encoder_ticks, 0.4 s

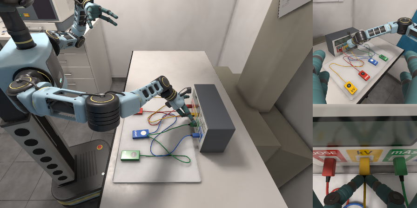R joints 95 44 -110 86 -129 58 -11, 670 -287 884, 64 -23 -73, -34 -94 0, 112, tips 19 -92 115, 19 92 115, -19 8 132, -19 -9 131. L joints 43 59 4 131 -63 70 -89, 370 133 1218, 33 -90 -29, -92 -38 10, 112, tips 19 66 131, 19 -66 131, -19 -66 131, -19 66 131. Torso joints 628. Base. Camera 314 -766 1457, 26 69 -67, 94 -35 1
3130,2545,798,3024,575,2712,1928,112,19,-92,115,19,92,115,-19,8,132,-19,-9,131,2541,2722,2095,3533,1331,2845,1032,112,19,66,131,19,-66,131,-19,-66,131,-19,66,131,628,0,0,2048

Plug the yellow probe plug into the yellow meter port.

3131,2551,797,3038,566,2715,1938,112,19,-92,115,19,92,115,-19,8,129,-19,-2,127,2540,2723,2099,3536,1332,2845,1034,112,19,66,131,19,-66,131,-19,-66,131,-19,66,131,628,0,0,2048
